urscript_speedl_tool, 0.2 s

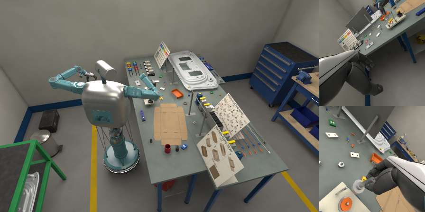R -85 1309 1699, 0 100 0, 92 -1 38, 7, tips 16 35 124, 24 58 125, 6 56 124. L -783 1219 1705, 1 100 0, -85 1 -53, 56, tips 15 -12 124, 24 -82 125, 7 -83 125. Base. Camera 1466, 0 69 73, 100 0 0

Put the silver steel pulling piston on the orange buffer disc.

speedl(in_tool([-0.018, -0.147, 0.007, 0.01, 0.00, 0.01]), a=5) # right
rq_move(254) # right
set_thumb([0.000, 0.000, 0.000]) # right
set_index([0.000, 0.000, 0.000]) # right
set_middle([0.000, 0.000, 0.000]) # right
speedl(in_tool([0.000, 0.000, 0.000, 0.00, 0.00, 0.00]), a=5) # left
rq_move(107) # left
set_thumb([0.000, 0.000, 0.000]) # left
set_index([0.000, 0.000, 0.000]) # left
set_middle([0.000, 0.000, 0.000]) # left
set_base([0.000, 0.000, 0.00])
